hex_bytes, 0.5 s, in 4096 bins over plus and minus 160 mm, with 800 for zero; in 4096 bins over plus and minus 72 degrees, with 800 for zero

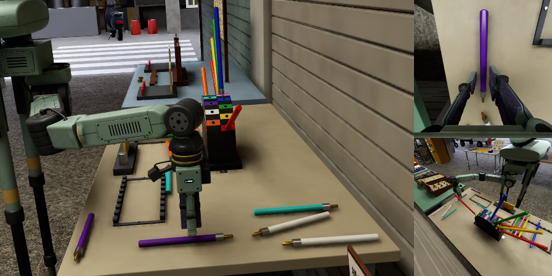R -57 503 964, 0 100 0, -8 0 100, 26. Base. Camera 1351, -1 30 95, 100 4 0

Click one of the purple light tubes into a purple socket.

7F380B94080380E800C94800800800
